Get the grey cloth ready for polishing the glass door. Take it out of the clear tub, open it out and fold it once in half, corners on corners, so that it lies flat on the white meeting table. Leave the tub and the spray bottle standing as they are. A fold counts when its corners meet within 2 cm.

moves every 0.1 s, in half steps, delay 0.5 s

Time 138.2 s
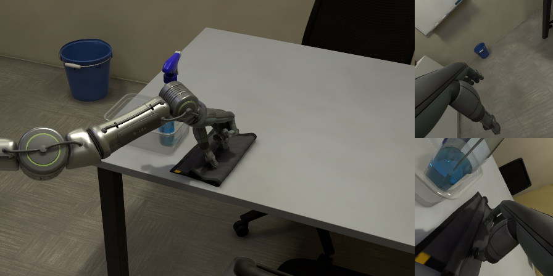C534 R515731569533594489537498593041t518515648i518596649m508552589r488548578l474546571e420690507 L242736679500600500468500405114t518513647i525376648m505376649r485375645l467377622e193741609

R462494508506498519500
R460494509507498517500
R459490511507500517500
R457486510507500517500
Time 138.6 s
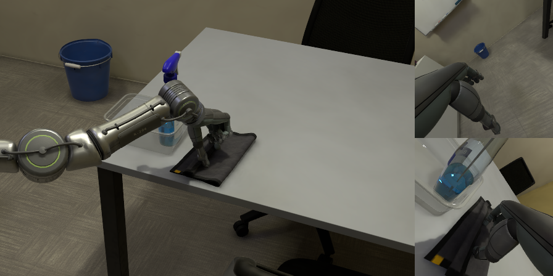C534 R510731570524597493537498593041t518515648i518596649m508552589r488548578l474546571e420690505 L242736679500600500468500405114t518513647i525376648m505376649r485375645l467377622e193741609

R457480510505500516500
R463474506504500511500
R474478503
R487488500501500503500
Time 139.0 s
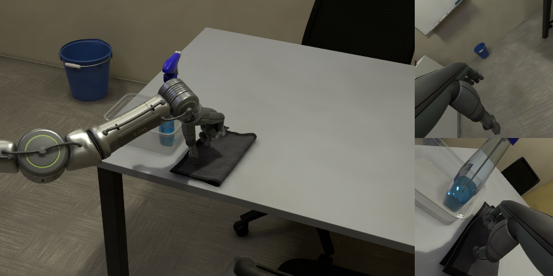C534 R503731573512599498537498593041t518515648i518596649m508552589r488548578l474546571e420690503 L242736679500600500468500405114t518513647i525376648m505376649r485375645l467377622e193741609

hold
hold
hold
R503480486502502501500
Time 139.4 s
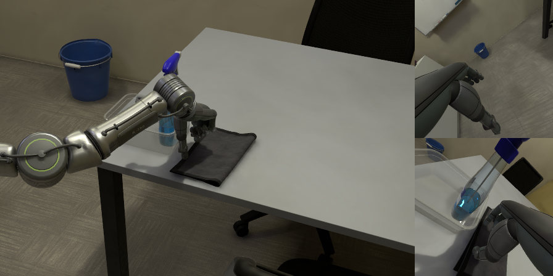C534 R497727575505600500537498593041t518515648i518596649m508552589r488548578l474546571e421690501 L242736679500600500468500405114t518513647i525376648m505376649r485375645l467377622e193741609

R509462473504504502500
R518442455505506503500
R519432444505506503500
R515428429505504503500
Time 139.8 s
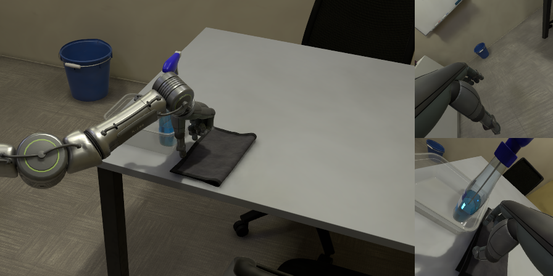C534 R496727575504600500537498593041t518515648i518596649m508552589r488548578l474546571e421690501 L242736679500600500468500405114t518513647i525376648m505376649r485375645l467377622e193741609

R510432418503500504500
R502438405499498502500
R498442401496496503500
R493446401495496502500
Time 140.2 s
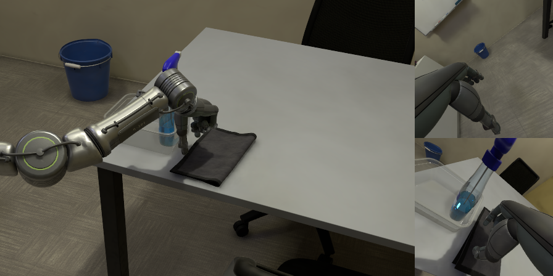C534 R499719569503600503539496592041t518515648i518596649m508552589r488548578l474546571e422685497 L242736679500600500468500405114t518513647i525376648m505376649r485375645l467377622e193741609

R493448407495496502500
R494458423496496503500
R494468441496496503500
R495480466
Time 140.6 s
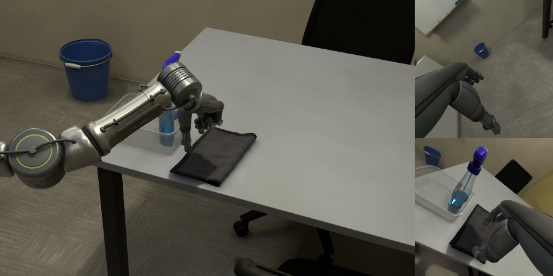C534 R500710556502600504539496592041t518515648i518596649m508552589r488548578l474546571e423680488 L242736679500600500468500405114t518513647i525376648m505376649r485375645l467377622e193741609

R496490485
hold
hold
hold
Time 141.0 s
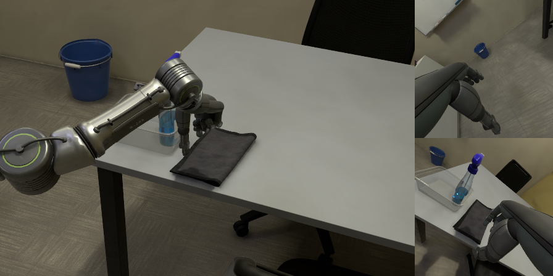C534 R499701539500600501537499593041t518515648i518596649m508552589r488548578l474546571e423671474 L242736679500600500468500405114t518513647i525376648m505376649r485375645l467377622e193741609

hold
hold
hold
hold
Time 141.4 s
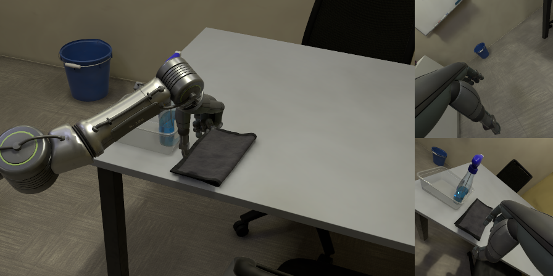C534 R499700538500600500536500593041t518515648i518596649m508552589r488548578l474546571e423670474 L242736679500600500468500405114t518513647i525376648m505376649r485375645l467377622e193741609

hold
hold
hold
hold
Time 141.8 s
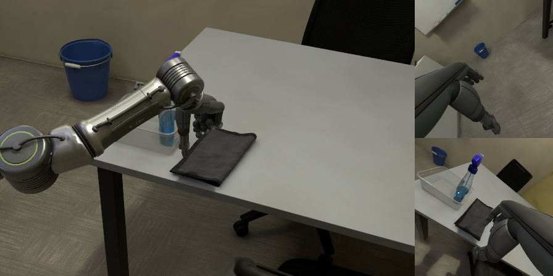C534 R499700537500600500536500593041t518515648i518596649m508552589r488548578l474546571e423670474 L242736679500600500468500405114t518513647i525376648m505376649r485375645l467377622e193741609

hold
hold
hold
hold
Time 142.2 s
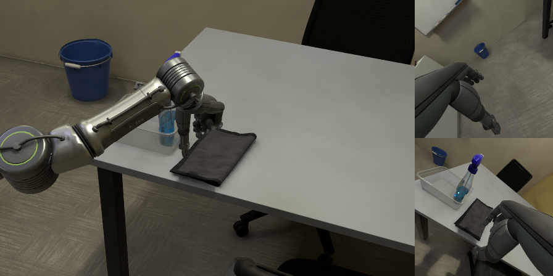C534 R499700537500600500536500593041t518515648i518596649m508552589r488548578l474546571e423670474 L242736679500600500468500405114t518513647i525376648m505376649r485375645l467377622e193741609

done
